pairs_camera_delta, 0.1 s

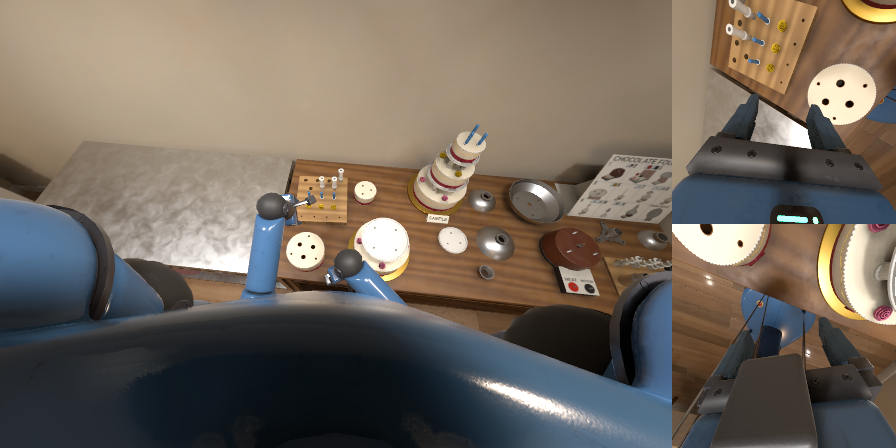R 19 184 804, -7 36 93, 91 -37 21, 94. L -145 -43 805, 9 1 100, 13 99 -2, 68. Base. Camera 980, 0 -43 -90

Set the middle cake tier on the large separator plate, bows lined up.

R: position x=-6 y=-10 z=+9 rotation rx=+0.0 ry=-2.2 rz=-6.3 | L: position x=-6 y=+12 z=+9 rotation rx=-0.5 ry=+0.1 rz=+18.3 grip=+26 | base forward=+0 left=+0 turn_left=+0.0
